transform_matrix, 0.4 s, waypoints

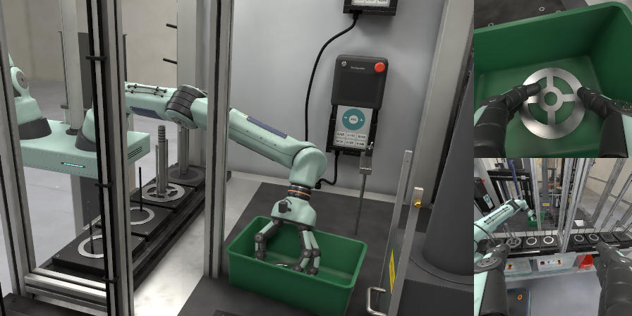R 507 -17 492, 13 86 -49, 99 -16 -1, 152, tips 0 -92 177, 15 90 178, -15 90 178. L 414 894 -15, 53 -8 -85, -24 -97 -6, 85, tips 0 57 177, 15 -31 175, -15 -70 178. Camera 1321 1021 596, -91 -25 -34, -29 96 5
right matrix: 0.087 0.988 0.131 0.507 0.483 -0.157 0.861 -0.017 0.871 -0.011 -0.491 0.492; gripper: 0.152; thumb: 0.000 -0.092 0.177; index: 0.015 0.090 0.178; middle: -0.015 0.090 0.178
left matrix: 0.815 -0.241 0.527 0.414 -0.235 -0.969 -0.080 0.894 0.530 -0.058 -0.846 -0.015; gripper: 0.085; thumb: 0.000 0.057 0.177; index: 0.015 -0.031 0.175; middle: -0.015 -0.070 0.178

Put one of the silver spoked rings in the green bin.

left matrix: 0.815 -0.241 0.527 0.414 -0.232 -0.969 -0.085 0.894 0.531 -0.053 -0.846 -0.015; gripper: 0.125; thumb: 0.000 0.076 0.176; index: 0.015 -0.073 0.179; middle: -0.015 -0.072 0.178
